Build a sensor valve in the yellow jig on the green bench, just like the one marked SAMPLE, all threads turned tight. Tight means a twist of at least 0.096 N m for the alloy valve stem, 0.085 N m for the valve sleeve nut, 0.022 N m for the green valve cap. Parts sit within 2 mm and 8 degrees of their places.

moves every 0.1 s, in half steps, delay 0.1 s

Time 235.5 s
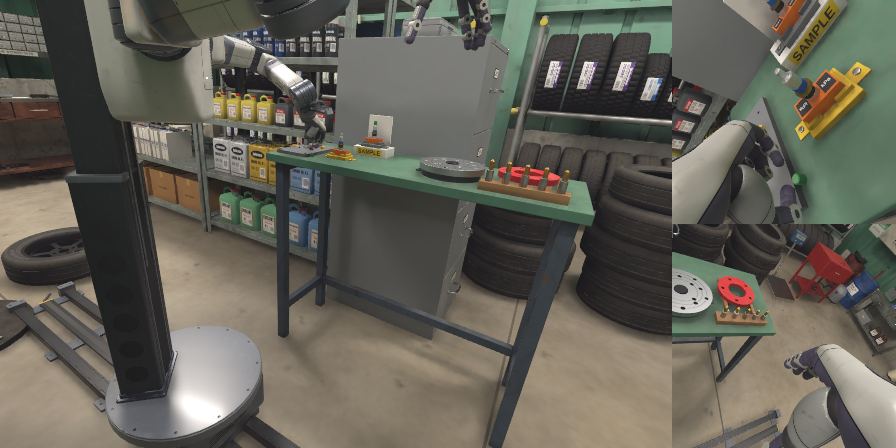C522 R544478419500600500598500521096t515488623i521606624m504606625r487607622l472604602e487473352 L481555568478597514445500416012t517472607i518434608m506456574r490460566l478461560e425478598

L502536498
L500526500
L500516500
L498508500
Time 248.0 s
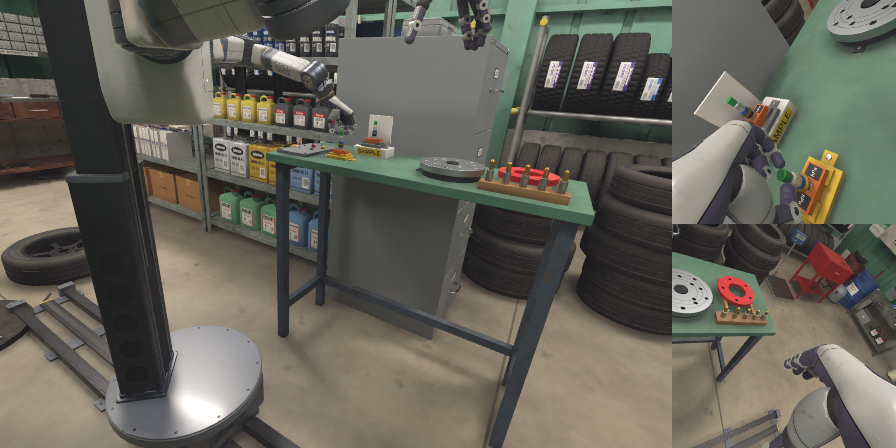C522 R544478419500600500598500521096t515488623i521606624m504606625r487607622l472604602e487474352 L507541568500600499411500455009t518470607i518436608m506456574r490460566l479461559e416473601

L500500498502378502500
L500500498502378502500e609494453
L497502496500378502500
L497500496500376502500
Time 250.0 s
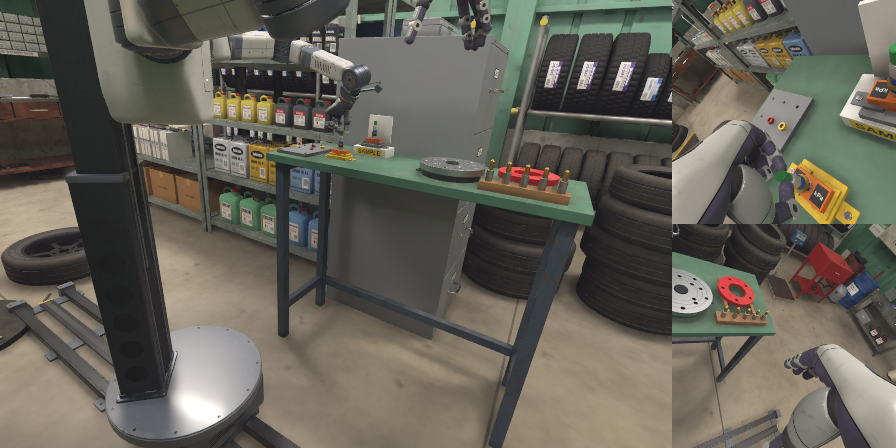C522 R544478419500600500598500521096t515488623i521606624m504606625r487607622l472604602e487474352 L506541567500600500548500412003t518467606i518442607m506456573r490460565l479461559e451469584

Lt501495498i501505498m500500497r500500497
Lm500500497r500500497l501499498e503488496
Lm500500497l500500498
L502500500t500495498m500500497r500500497l500500498
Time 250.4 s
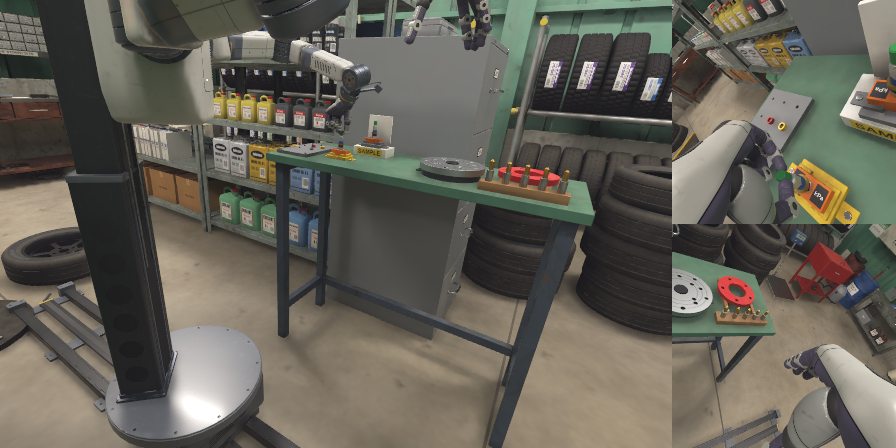C522 R544478419500600500598500521096t515488623i521606624m504606625r487607622l472604602e487474352 L506541567500600500548500412002t518466606i519442607m507456570r490460562l479460556e451469584

L502502500500510500500m500500497r500500497l500500498
L500502500500524500500
L500502502500554500500m500500497r499499498l500499498
L500502502500586500500e452484533
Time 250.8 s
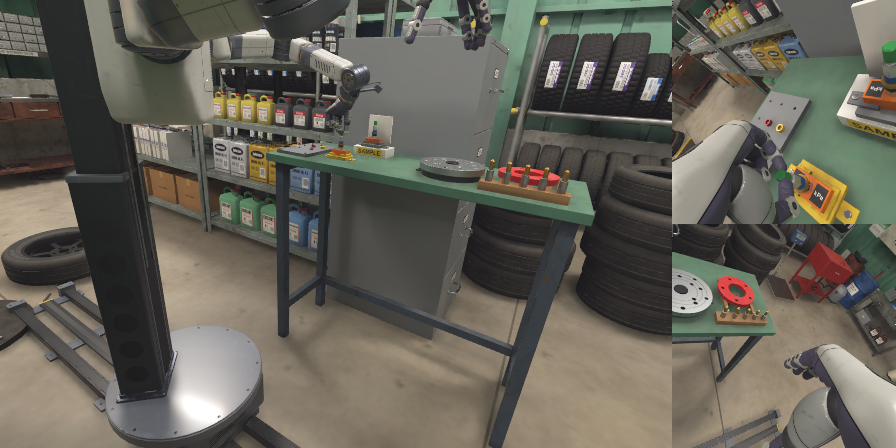C522 R544478419500600500598500521096t515488623i521606624m504606625r487607622l472604602e487474352 L506541567500600500542500409002t518466606i519442608m507456566r491460559l479460553e450467584

L501502504500610500500
L500500502500618500500m500499498r500499499l500499499
L500500502500620500500
L500500502500620500500
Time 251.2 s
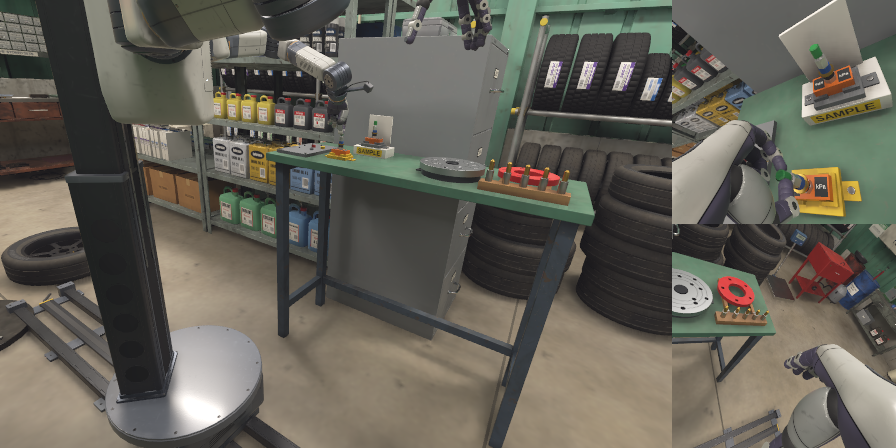C522 R544478419500600500598500521096t515488623i521606624m504606625r487607622l472604602e487474352 L507541568500600500471500404002t518466606i519442608m507456563r490459557l478459552e435466594

L502500502500620500500r500499499
L502502502500618498500e398514534
L502502502498612498500
L502500502498602498500
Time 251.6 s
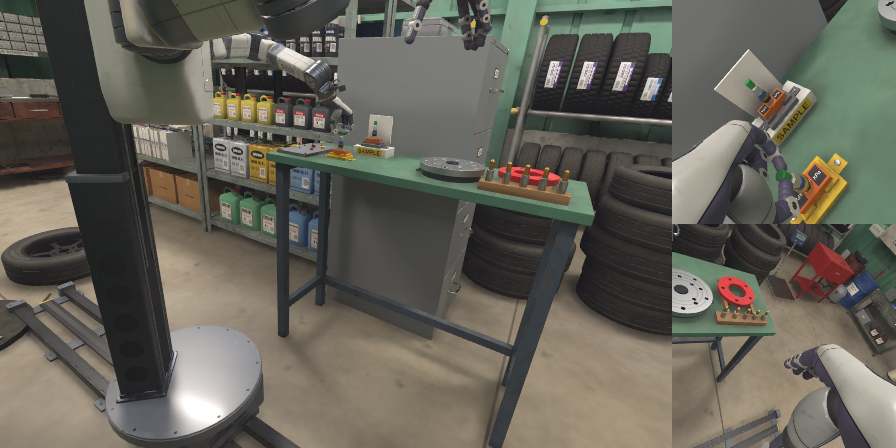C522 R544478419500600500598500521096t515488623i521606624m504606625r487607622l472604602e487473352 L507541568500600500412500453002t518466606i519442608m507455563r490458556l478458551e416468600

L502500502498592500500
L502500502500582500500
L502502502500576500500
L502502502500574500500
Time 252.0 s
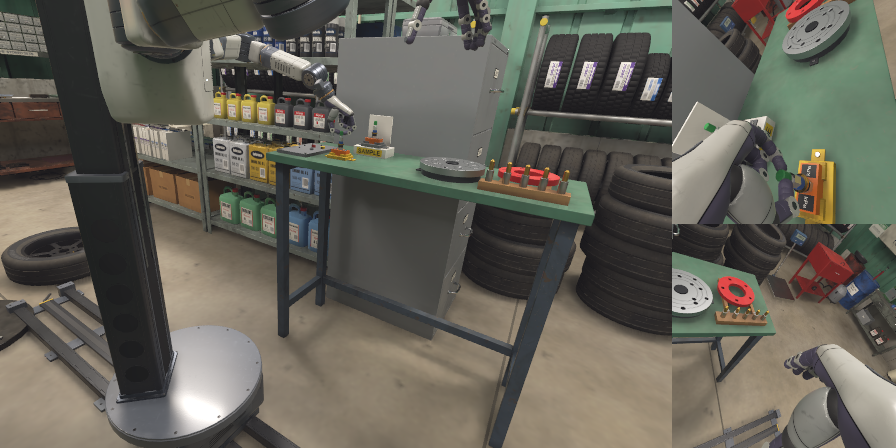C522 R544478419500600500598500521096t515488623i521606624m504606625r487607622l472604602e487474352 L507541568500600500400500504002t518466606i519442608m507455563r490458556l478458551e410470602

L502500500500576500500
L502500500500576500500
L502500500498578500500
L502500498498586500500
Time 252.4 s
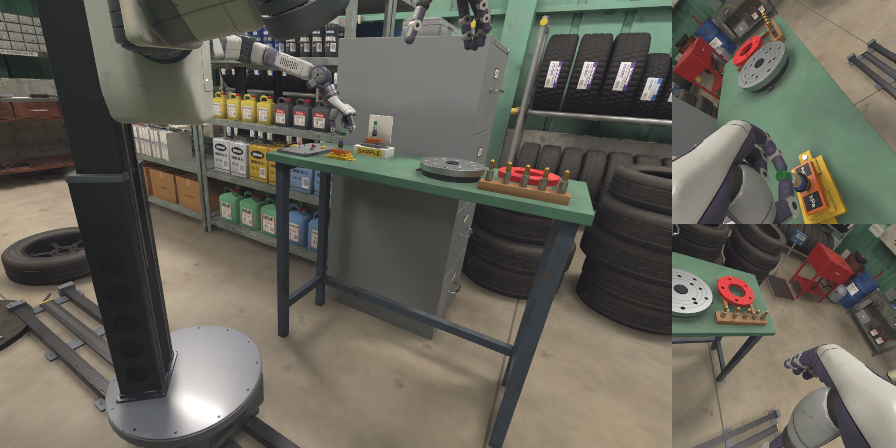C522 R544478419500600500598500521096t515488623i521606624m504606625r487607622l472604602e487473352 L508541568500600500416500555002t518466606i519442608m507455563r490458556l478458551e413472601

L501502496500598500500
L499500496500610498500
L500500498500618498500e597510469
L500500498500620500500
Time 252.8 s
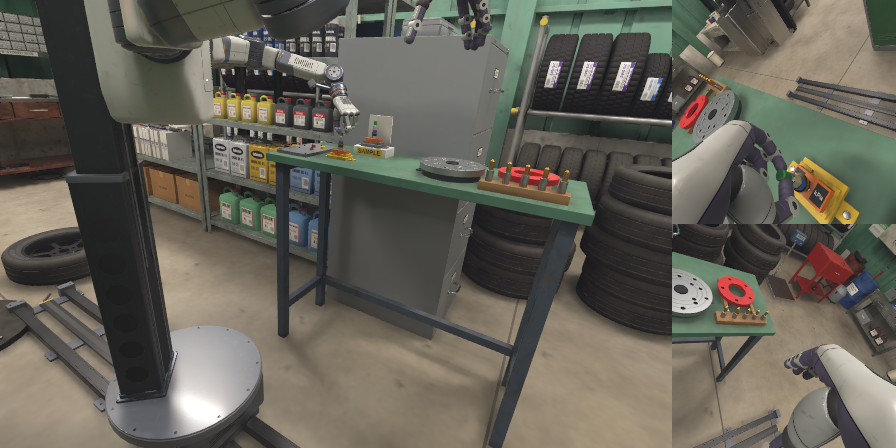C522 R544478419500600500598500521096t515488623i521606624m504606625r487607622l472604602e487474352 L508541568500600500466500594002t518466606i519442608m507455563r490458556l478458551e427475598

L500500498500622500500
L499500496500620500500e602504446
L500500498502622500500
L498500498502622500500
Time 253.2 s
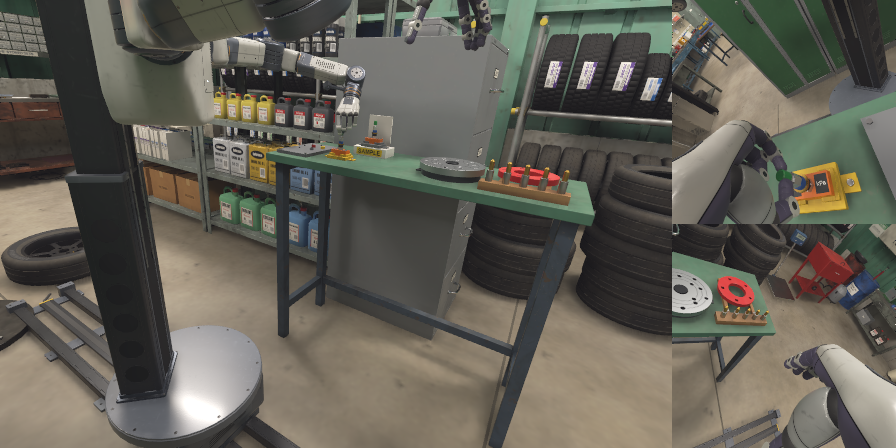C522 R544478419500600500598500521096t515488623i521606624m504606625r487607622l472604602e487474352 L508541567501600499542501591002t518466606i519442608m507455563r490458556l478458551e445476589

L498500500502622502500e566492447
L498500500502600502500
L500500502504560499500
L498500502504522499500
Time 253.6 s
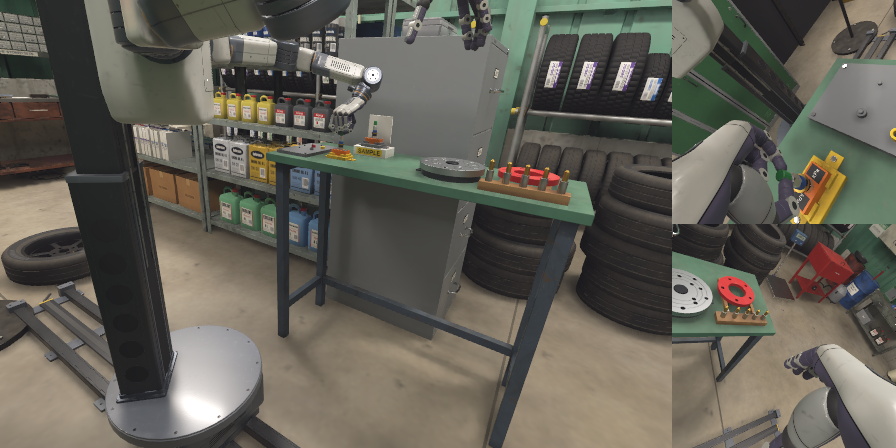C522 R544478419500600500598500521096t515488623i521606624m504606625r487607622l472604602e487473352 L507541567500600498589501546002t518466606i519442608m507455563r490458556l478458551e454475582

hold
hold
L502500502500500500500
Lt500497499i500505498
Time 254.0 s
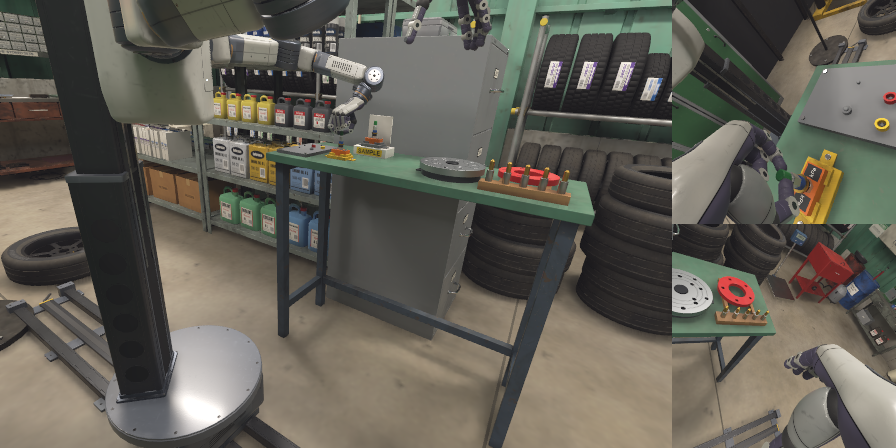C522 R544478419500600500598500521096t515488623i521606624m504606625r487607622l472604602e487473352 L507541567500600500593500537002t518466606i519442608m507455563r490458556l478458551e455475581

L500500500t500499499i500502499
L500500500500498500500t500501500i500499500
L500500500500490500500t500503500i500497500
L500500500500478500500t500505500i500495500
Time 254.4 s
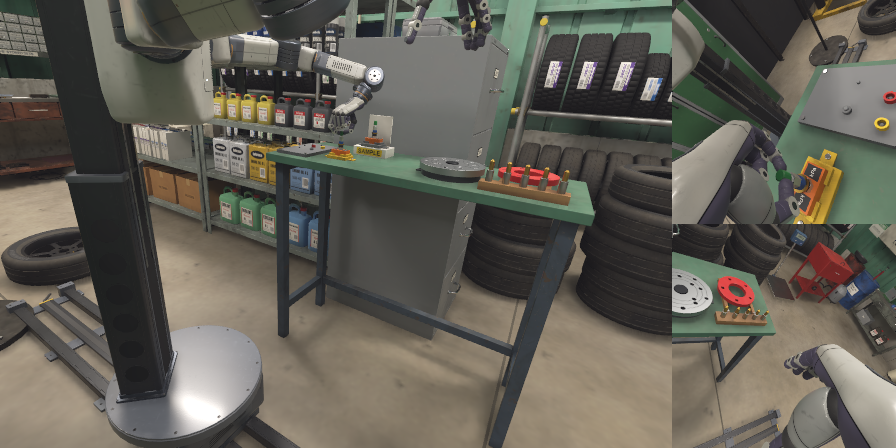C522 R544478419500600500598500521096t515488623i521606624m504606625r487607622l472604602e487473352 L507541567500600500593500538003t518466606i518441608m507455563r490458556l478458551e455475581

Re500502500 L500500500500446500500e478502519
L502500502500410500500t500501500i500497500m500501503r500501502l500501501
Re500502500 L503500504500386500500m500501506r500501504l501503503e440502546
L501500504500380500500i499499500l501502505
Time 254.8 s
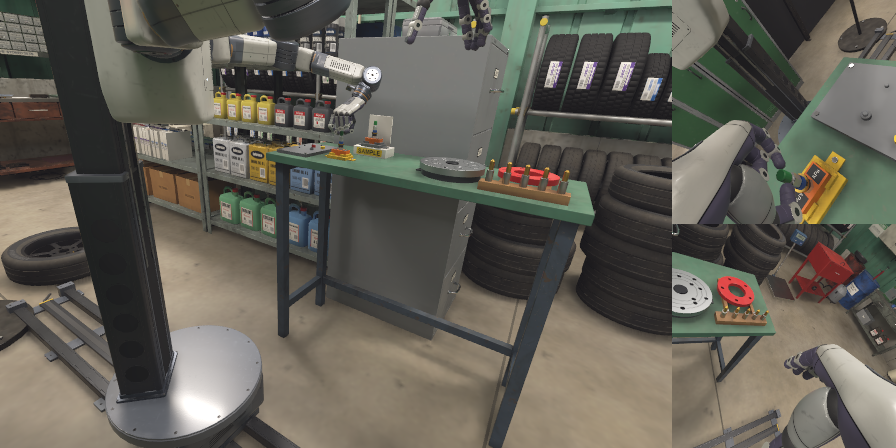C522 R544478419500600500598500521096t515488623i521606624m504606625r487607622l472604602e487474352 L508541567500600500570500571009t518470606i518437608m507456564r490458557l478459552e449476586

L500500502500378500500m500500506r500501506l500501503
Re500502500 L500498502500378498500m500500506l500500502e396494556
L500500502500376498500r500501505l500500502
L500498502498378498500r500500502
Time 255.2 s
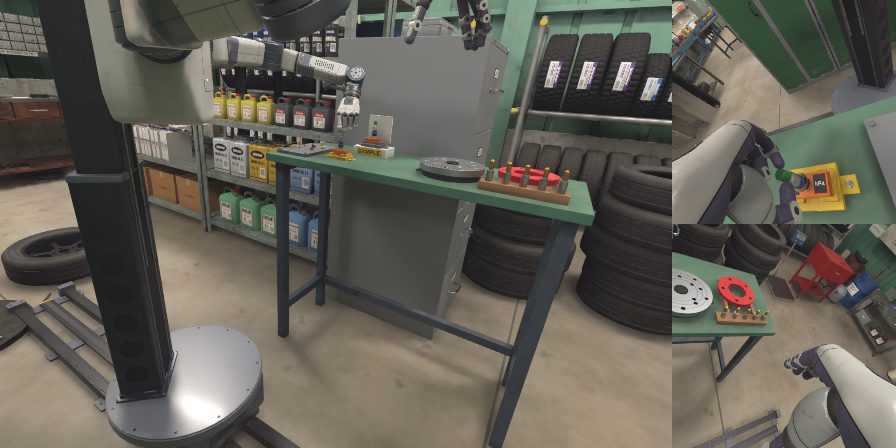C522 R544478419500600500598500521096t515488623i521606624m504606625r487607622l472604602e487474352 L508541568500600501499499600009t518470606i518436608m507456572r490460563l478461556e431475596

L500500500498384498500r500500502e403486531
L500498502500392498500t499500501l500500502
L498500500500402498500m500500501e433478515
L498498500500414498500
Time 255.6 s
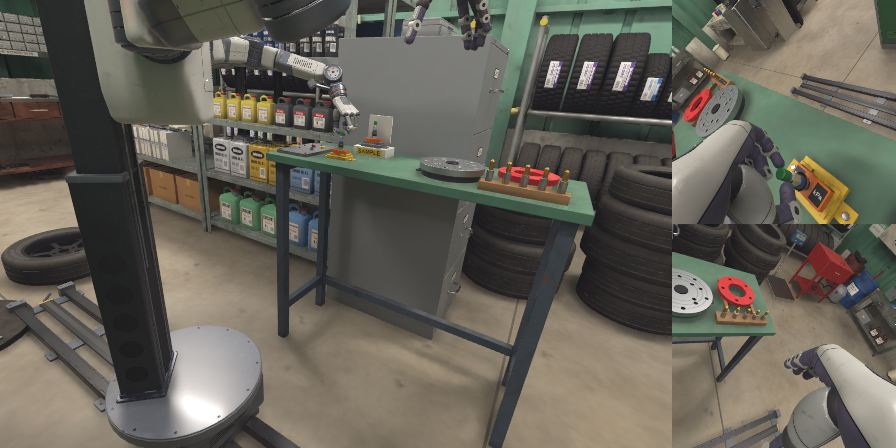C522 R544478419500600500598500521096t515488623i521606624m504606625r487607622l472604602e487474352 L508541568499600501432499573009t518470606i518436608m507456574r490460566l478461558e415472601

L498500500500422498500l501500501
L498502500500424500500
L498502498498424500500e484506502
L500500500498424500500
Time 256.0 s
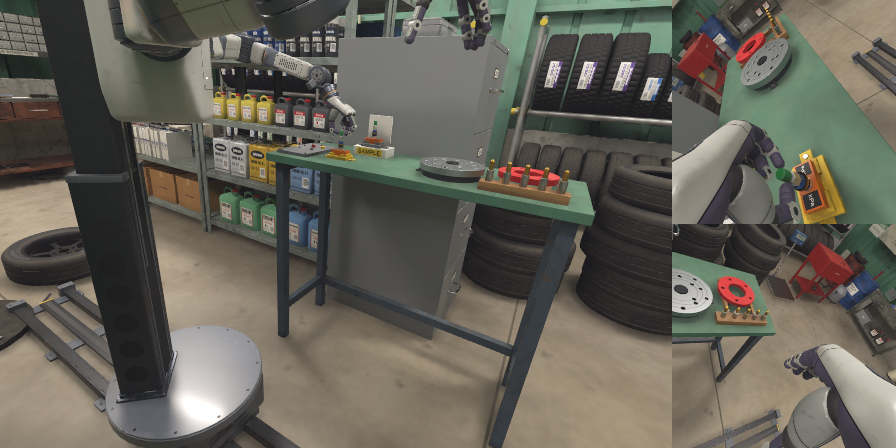C522 R544478419500600500598500521096t515488623i521606624m504606625r487607622l472604602e487474352 L507541568500600500405500530009t517470607i518436608m507456574r490460566l479461559e410470602

L500498502500422500500
L500496502502414500500
L500500500502404500500
L500500500500394498500
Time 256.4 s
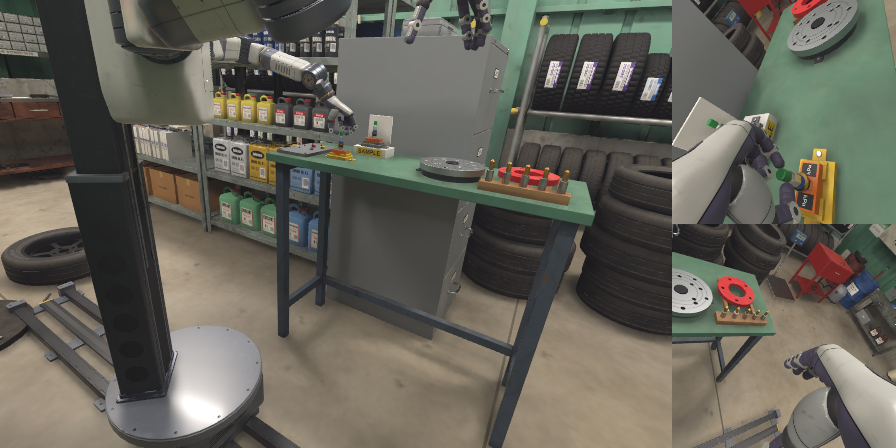C522 R544478419500600500598500521096t515488623i521606624m504606625r487607622l472604602e487474352 L507541568499600500401499486009t517470607i518436608m507456574r490460566l479461559e411471602

L500500500500386500500
L500500500500380500500
L500500498500378502500e612494459
L500502498500378502500
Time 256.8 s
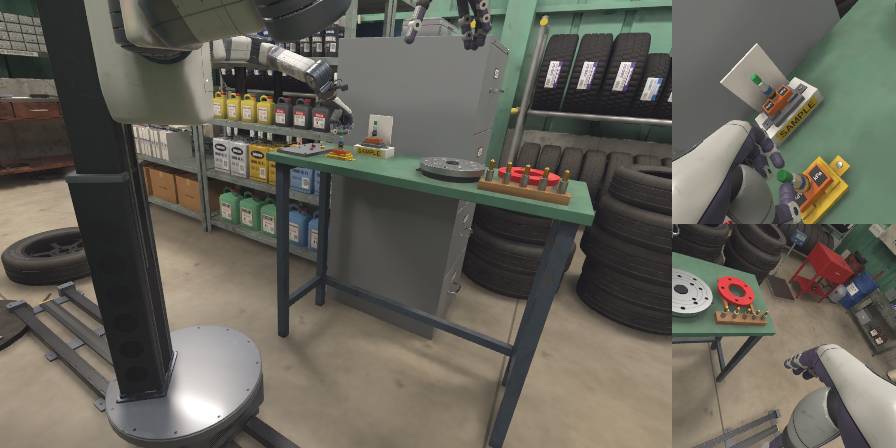C522 R544478419500600500598500521096t515488623i521606624m504606625r487607622l472604602e487474352 L507541568501600499435500424009t517470607i518436608m507456574r490460566l479461559e425471598

L497500496500376502500e602500448
L497502496500376502500
L499500496501380504500e580494447
L499502496499406504500e559480456
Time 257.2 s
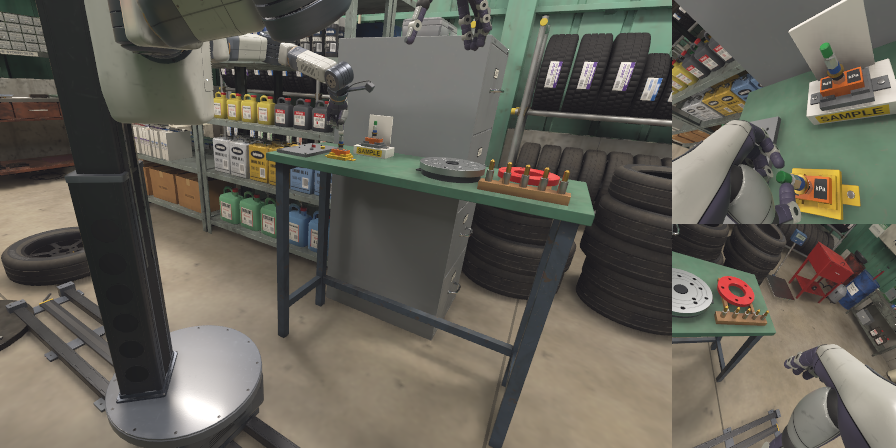C522 R544478419500600500598500521096t515488623i521606624m504606625r487607622l472604602e487474352 L507541568502600500518499402009t517470607i518436608m507456574r490460566l479461559e447472587

L502498498500448502500
hold
hold
hold
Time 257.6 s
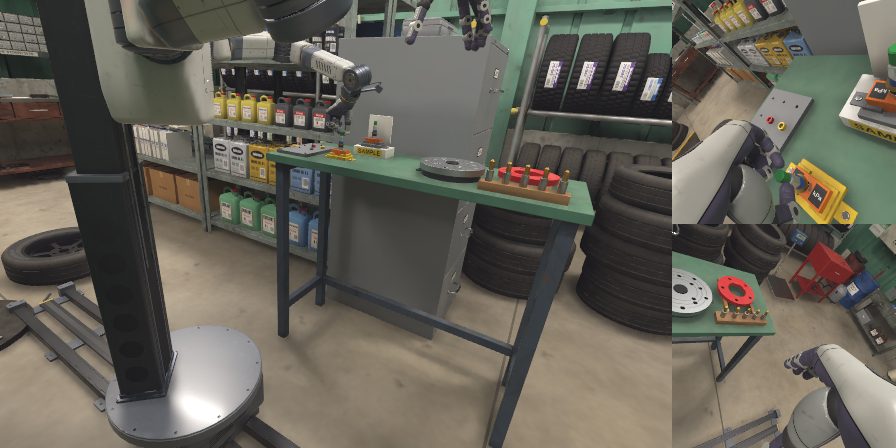C522 R544478419500600500598500521096t515488623i521606624m504606625r487607622l472604602e487474352 L507541567500600500549500413009t517470607i518436608m507456574r490460566l479461559e451469584

L498500500t500495500i501505500
L498500498
Li500505500
Lt500503500i500505500
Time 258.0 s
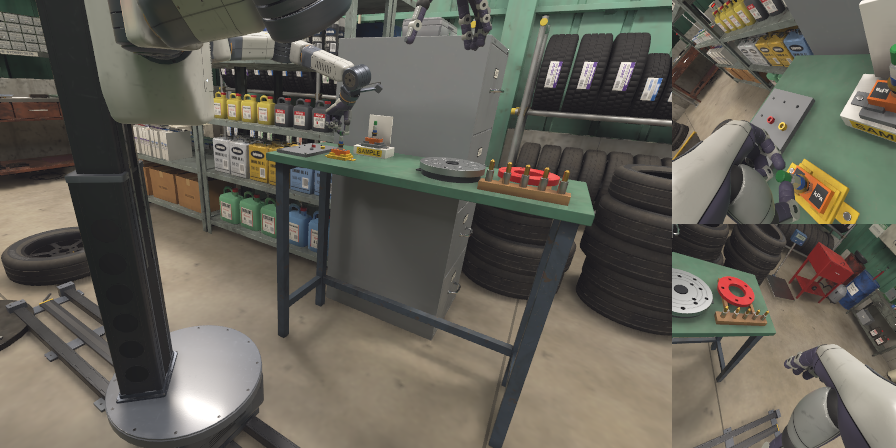C522 R544478419500600500598500521096t515488623i521606624m504606625r487607622l472604602e487474352 L506541567500600500549500413003t517466607i518440608m507456574r490460566l479461559e451469584

Lt500503499i500501499
L500502500500502500500t501499498i501503498m500500499r500500499l500500499
L500502500500516500500t501496497i501503497m500500497r500500497l500500497
L500500500500534500500t501495498i501504498
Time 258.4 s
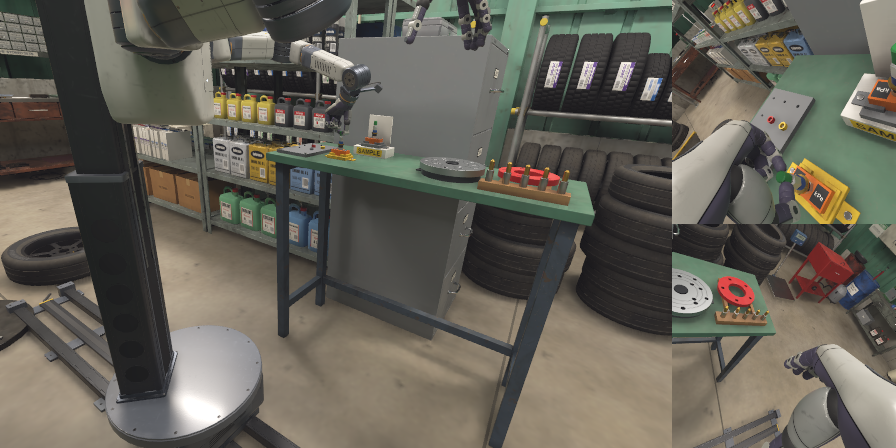C522 R544478419500600500598500521096t515488623i521606624m504606625r487607622l472604602e487474352 L506541567500600500548500412004t517468606i518442608m507456574r490460566l479461559e451469584

L500500502500568500500t500496499i500504499m500500497r500500497
L501500504500596500500m500500497r500500497l501499498e446484535
L501500504500616500500t499498500i500503499m500500497l501499498
L500500502500618498500t500498499i501504498m500500497r500500497l500499498e413490548
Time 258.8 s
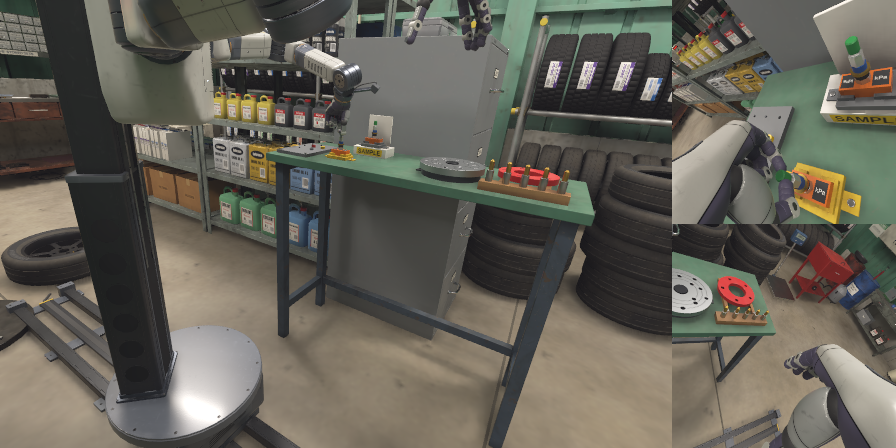C522 R544478419500600500598500521096t515488623i521606624m504606625r487607622l472604602e487474352 L506541568500600500502500400002t518466606i518443608m507456570r490460562l479460556e442467590

L500500502500620498500t500497499m500500497r500500497l500500498
L502500502500620498500t500496498m500500497l500500498
L502500502500622500500i501505498m500500497r500499498l500499498e390510541
L502500502500618500500m500500497
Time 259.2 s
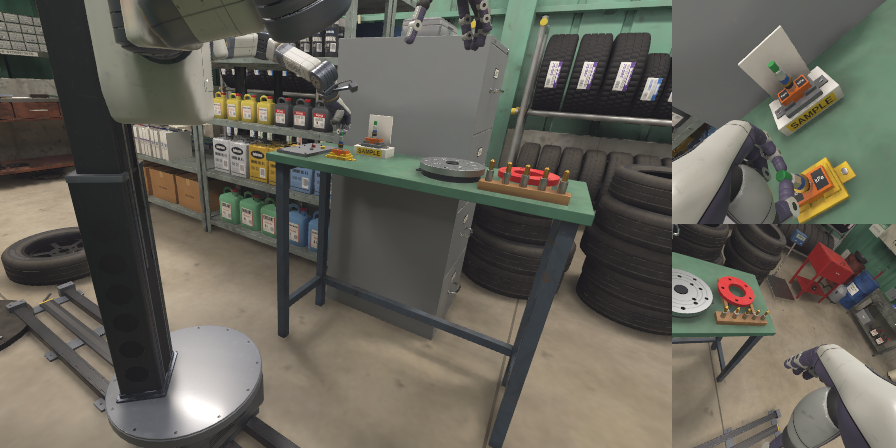C522 R544478419500600500598500521096t515488623i521606624m504606625r487607622l472604602e487474352 L507541568500600500438500421002t518466606i519443607m507456567r490460559l479460553e428467597

L502500500500608498500t500495498i501506498m500499498r499499498l500499499
L502500500498598498500i501506497m500499498r499499498l500499499
L500500502498588500500e461502507
L502500502498582500500
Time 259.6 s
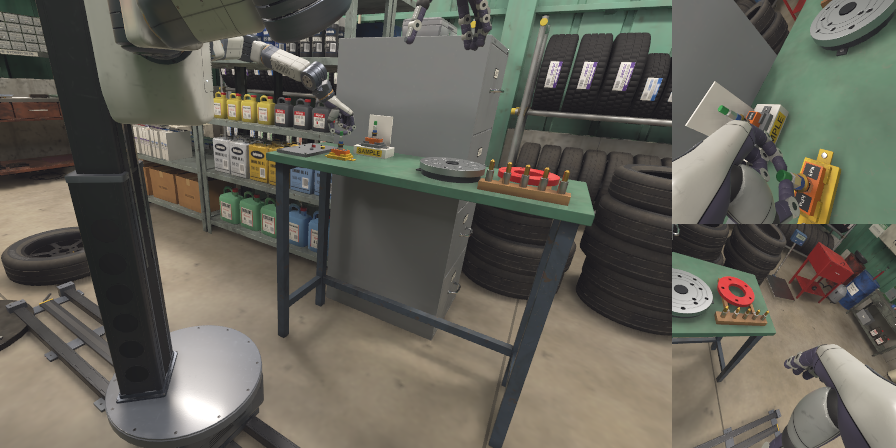C522 R544478419500600500598500521096t515488623i521606624m504606625r487607622l472604602e487474352 L507541568500600500401500489002t518466606i519443608m507455563r490459557l478458552e411470601

L502500502498576500500r500498499
L502502502498572500500
L502500502500574498500
L502500500500576498500
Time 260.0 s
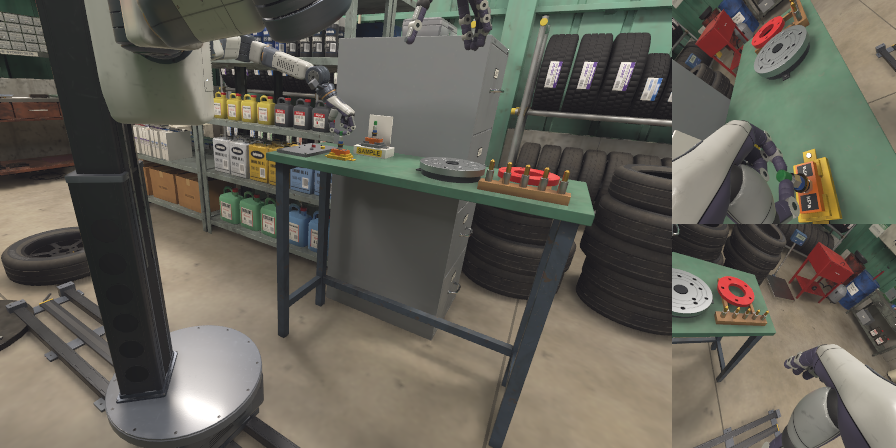C522 R544478419500600500598500521096t515488623i521606624m504606625r487607622l472604602e487474352 L507541568499600500405499532002t518466606i519443608m507455563r490457556l478458551e410470602

L500500498500580498500
L500500498500592500500
L502500498500604500500
L501500496500614500500e591508474
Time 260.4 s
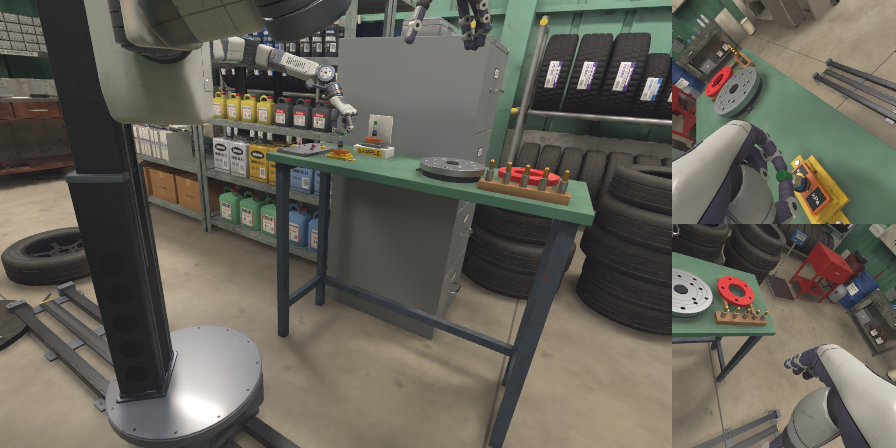C522 R544478419500600500598500521096t515488623i521606624m504606625r487607622l472604602e487474352 L507541568500600500433500575002t518466606i519443608m507455563r490457556l478458551e416473601

L501500496500618500500
L499500496500622500500t500496498
L500500498500622500500t500495497e602508450
L498500498500622500500
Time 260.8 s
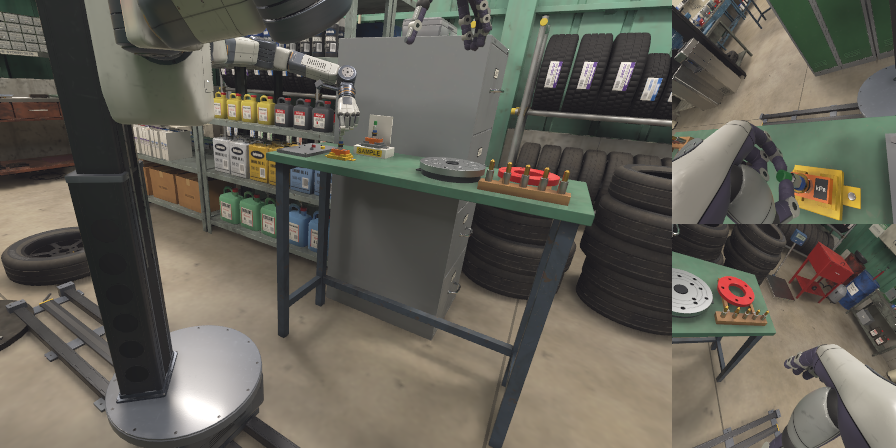C522 R544478419500600500598500521096t515488623i521606624m504606625r487607622l472604602e487474352 L508541567500600500512500599002t518466606i519443608m507455563r490457556l478458551e438475593

L498500498502622500500e589492442
L498502498502622500500t500495498
L498498500504618499500
L498498502502586502500
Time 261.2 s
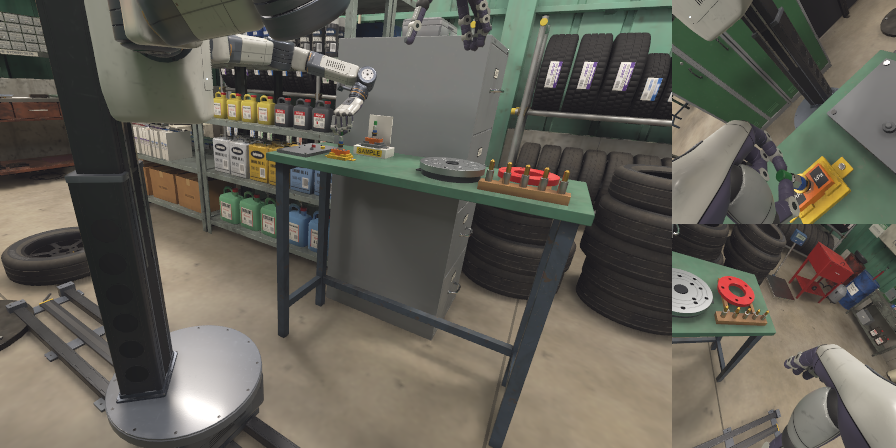C522 R544478419500600500598500521096t515488623i521606624m504606625r487607622l472604602e487474352 L507541567501600499573500569002t518466606i519443608m507455563r490457556l478458551e450475585

hold
Lt500496498
L500500502t499498499i500504499
L500500500502500500500i500503499m500500502r500501502l501501501
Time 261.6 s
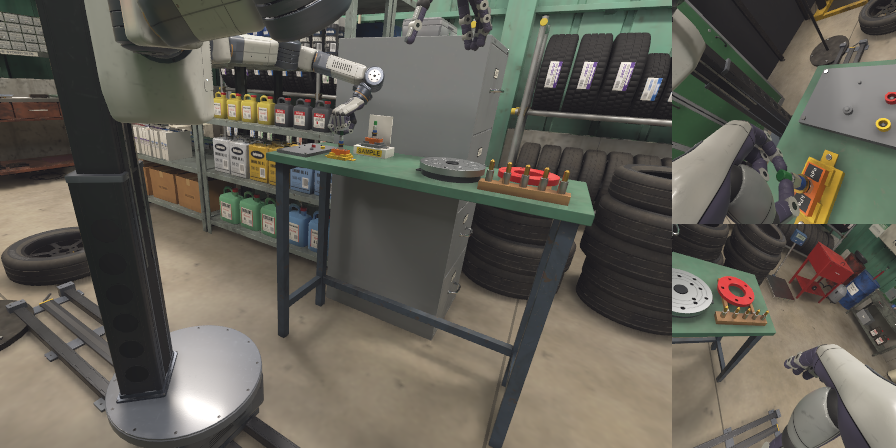C522 R544478419500600500598500521096t515488623i521606624m504606625r487607622l472604602e487474352 L507541567500600499593500537002t518466606i519443608m507455563r490457556l478458551e455475581

Lm500501503r500501503l501501502
Lt500498499m500501504r500501503
Ll500501502
Lt500499499i500502499m500500501l500500501
